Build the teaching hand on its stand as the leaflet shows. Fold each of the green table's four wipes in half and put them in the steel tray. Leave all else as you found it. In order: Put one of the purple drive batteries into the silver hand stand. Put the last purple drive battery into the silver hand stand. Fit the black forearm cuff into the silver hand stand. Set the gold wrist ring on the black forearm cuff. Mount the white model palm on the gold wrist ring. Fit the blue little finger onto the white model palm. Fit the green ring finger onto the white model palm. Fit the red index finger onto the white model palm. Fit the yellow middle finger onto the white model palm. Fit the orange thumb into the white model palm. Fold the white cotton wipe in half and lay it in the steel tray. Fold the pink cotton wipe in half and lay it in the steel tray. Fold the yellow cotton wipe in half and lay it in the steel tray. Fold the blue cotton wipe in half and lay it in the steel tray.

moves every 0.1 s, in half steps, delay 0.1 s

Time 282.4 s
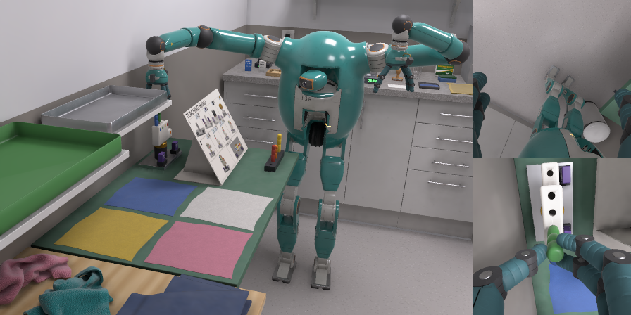C521 R424631734502600500596498474007t500488645i512513646m488510646e463570798 L649601720500600500404500472126t500575645i512426647m488426647e714570745

R501506498
R500506500
R500506500
R500506500
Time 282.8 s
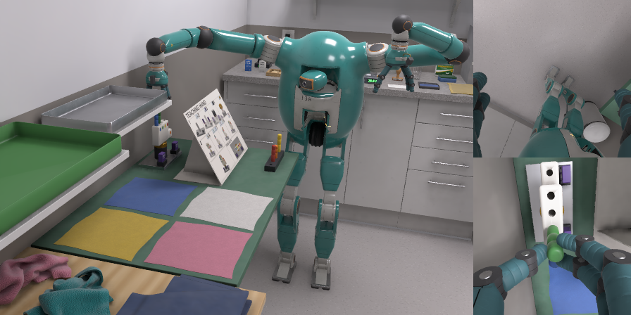C521 R425632734502600500596498474007t500488645i512513646m488510646e463571798 L649601720500600500404500472126t500575645i512426647m488426647e714570745

R500508500
R500506500
R500504500
R500506500
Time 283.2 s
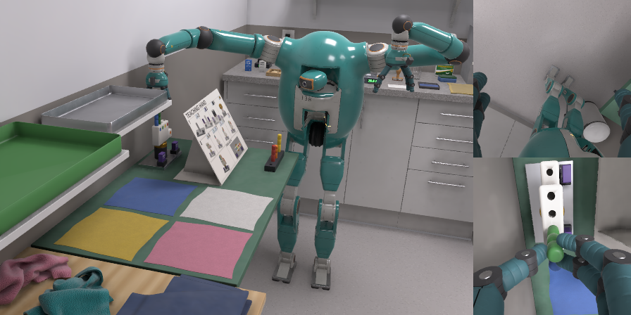C521 R425633734502600499596498474007t500488645i512513646m488510646e463571798 L649601720500600500404500472126t500575645i512426647m488426647e714570745

R500500500
hold
hold
hold
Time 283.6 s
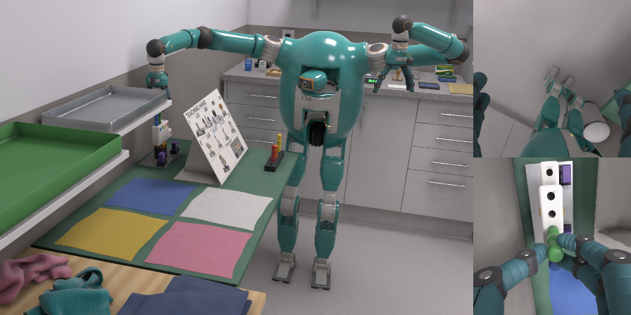C521 R425633734502600500596498474006t500488645i512512646m488510646e463571798 L649601720500600500404500472126t500575645i512426647m488426647e714570745

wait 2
Rm500495498
Rt500504499i500496499m500498499
Rt500499500i500501500m500501500
Rt500498500i500502500m500502500
Rt500497500i500503500m500503500
Rt500496500i500504500m500504500
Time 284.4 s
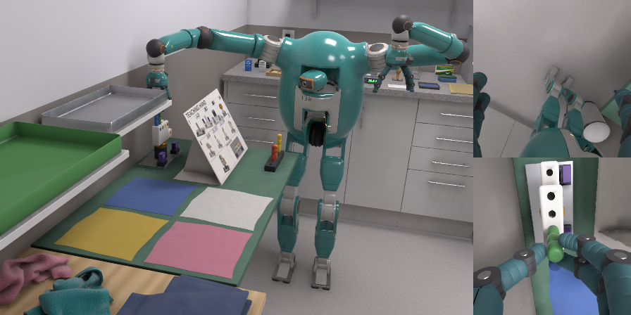C521 R425633734502600500596498474011t500485646i512515646m488512646e463571798 L649601720500600500404500472126t500575645i512426647m488426647e714570745

Rt500492500i500508500m500509500
Ri500506500
hold
Ri500501500
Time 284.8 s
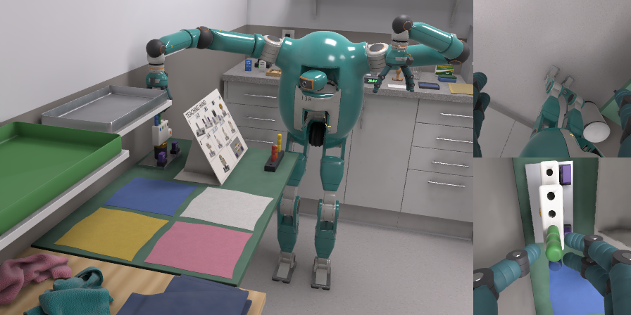C521 R425633734502600500596498474026t500478646i512521647m488520646e463571798 L649601720500600500404500472126t500575645i512426647m488426647e714570745

hold
hold
R500484500
R500466500502498501500
R504448501
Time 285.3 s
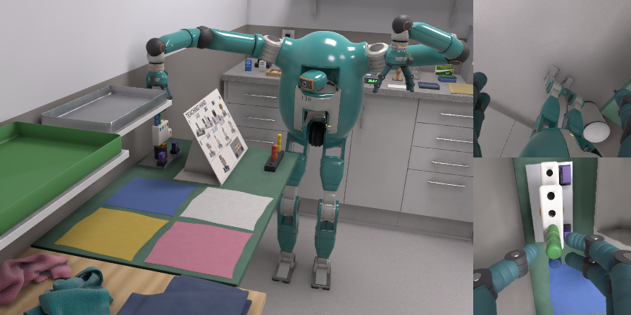C521 R424630734502600500597498474027t500478646i512522647m488521646e463570798 L649601720500600500404500472126t500575645i512426647m488426647e714570745

R513438499501498503500
R540434497501496503500
R570438496500494500500
R584450496500492500500
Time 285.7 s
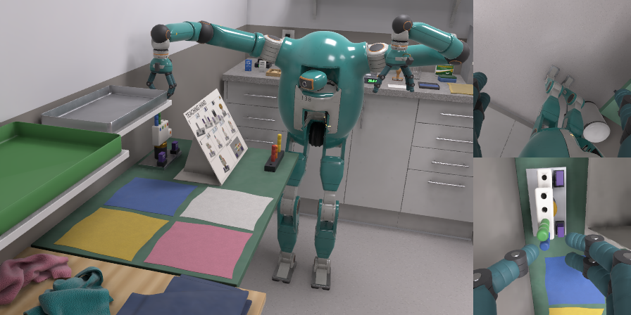C521 R433616734500600500597500477027t500478646i512522647m488521646e463564802 L649601720500600500404500472126t500575645i512426647m488426647e714570745

R590462497500490500500
R597472499501490498500
R598478500501490498500
R598486500501490498500
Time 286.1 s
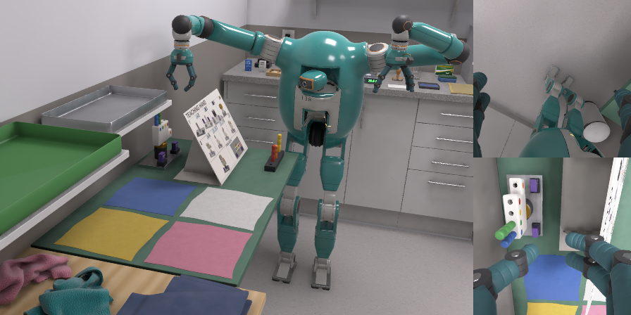C521 R454609733500600500599500485027t500478646i512522647m488521646e463561807 L649601720500600500404500472126t500575645i512426647m488426647e714570745

R601494499500490500500
R599504498498490499500e503488499
R599512498499488497500
R599518498501488498500
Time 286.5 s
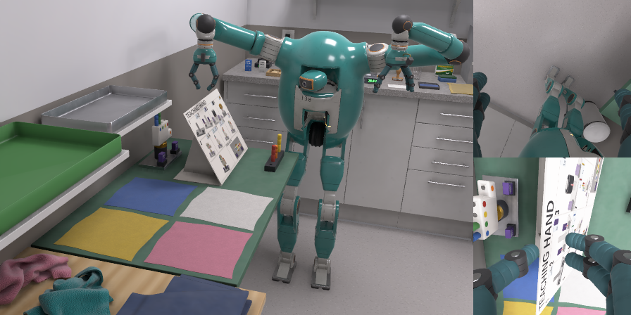C521 R476610733500600500600500493027t500478646i512522647m488521646e463559807 L649601720500600500404500472126t500575645i512426647m488426647e714570745

R598522497501490498500
R598528497499490497500
R595530498499488497500
R593532497500488500500
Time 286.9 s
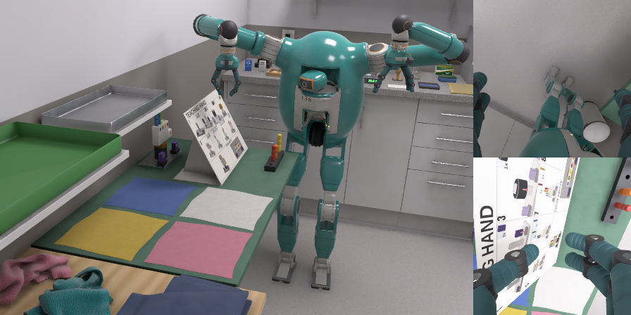C521 R497615733500600500600500501027t500478646i512522647m488521646e465559801 L649601720500600500404500472126t500575645i512426647m488426647e714570745

R594536495500490500500e516502453
R596542496500490500500e522500448
R596548496498490499500
R592556498499490497500
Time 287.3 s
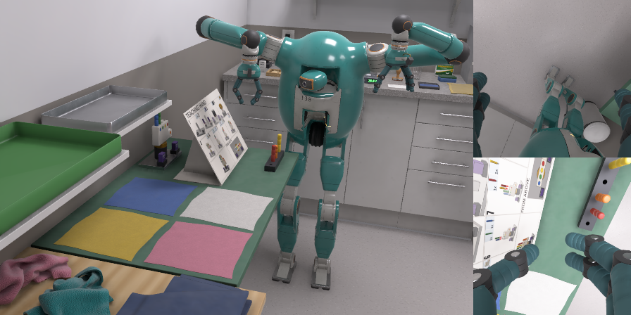C521 R518624732499600500600501509027t500478646i512522647m488521646e469560789 L650601720500600499404500472126t500575645i512426647m488426647e714570745

R588562498501492498500
R576566497500492500500
R564570497498490499500
R549576499499492497500
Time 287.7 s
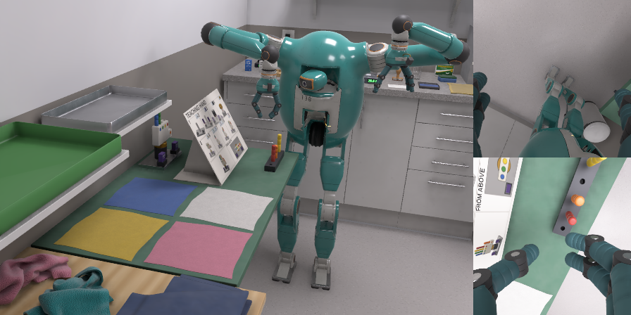C521 R535639732500600500599500516027t500478646i512522647m488521646e476566776 L649601719500600500404500472126t500575645i512426647m488426647e714570745

R536580500500496500500
R522580500500498500500e516536472
R514576500
R507560500
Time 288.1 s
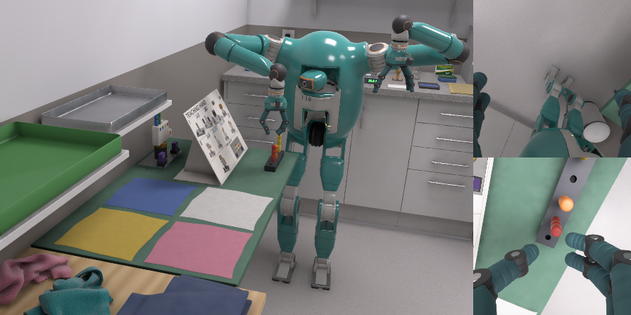C521 R541656732500600501598500518027t500478646i512522647m488521646e480575769 L649601719500600500404500472126t500575645i512426647m488426647e714570745

R503542499
R500522500
hold
R500500500
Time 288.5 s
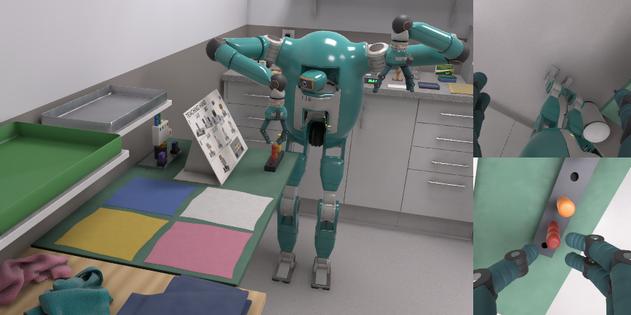C521 R541662732500600501598500518027t500478646i512522647m488521646e480578768 L649601720500600500404500472126t500575645i512426647m488426647e714570745

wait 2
R500502500
R500506500
R500510500
R500514500
